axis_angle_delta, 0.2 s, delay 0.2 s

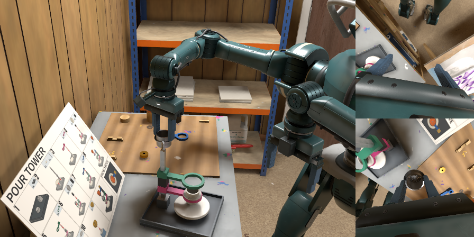R 469 -361 175, 0 0 -100, 30 -95 0, 44. L 352 6 198, 0 0 -100, 0 100 0, 110. Base. Camera 1010 422 754, -53 -70 -49, -80 60 1

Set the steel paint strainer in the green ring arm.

right position: 1.7 10.9 0.8; rotation: 0.01 0.01 -1.00 11.5; gripper: 3.4
left position: 0.0 0.0 0.0
